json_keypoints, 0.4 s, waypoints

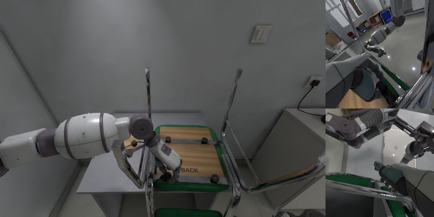R 441 -319 697, 62 69 -37, -61 72 33, 0, tips 83 118 98, 33 101 130, 7 105 137. L 532 -20 839, -1 1 -100, 34 94 0, 4, tips 8 -41 153, 36 -75 154, 9 -55 87. Base. Head 0 35. Camera 226 1 1399, 81 0 -58, 0 -100 0
{"right": {"points": [366.5, -402.4, 740.9, 446.7, -326.3, 693.2, 434.5, -311.9, 699.8], "thumb": [82.9, 118.0, 98.3], "index": [33.1, 101.1, 129.5], "middle": [7.2, 105.0, 137.1]}, "left": {"points": [533.6, -20.3, 958.9, 536.5, -8.5, 838.9, 528.5, -30.7, 838.9], "thumb": [7.8, -41.1, 152.8], "index": [36.1, -75.2, 154.2], "middle": [8.9, -55.1, 87.0]}, "base": [0.0, 0.0, 0.000], "head": [0.001, 0.619]}

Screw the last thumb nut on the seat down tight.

{"right": {"points": [366.7, -402.6, 740.7, 446.9, -326.5, 693.0, 434.7, -312.1, 699.6], "thumb": [83.7, 118.0, 98.6], "index": [33.5, 101.2, 129.9], "middle": [7.2, 105.2, 137.1]}, "left": {"points": [534.1, -21.1, 959.0, 537.0, -9.5, 839.1, 528.9, -31.5, 839.0], "thumb": [0.8, -40.9, 152.7], "index": [43.6, -75.7, 154.1], "middle": [8.8, -55.1, 86.8]}, "base": [0.1, -0.1, 0.000]}
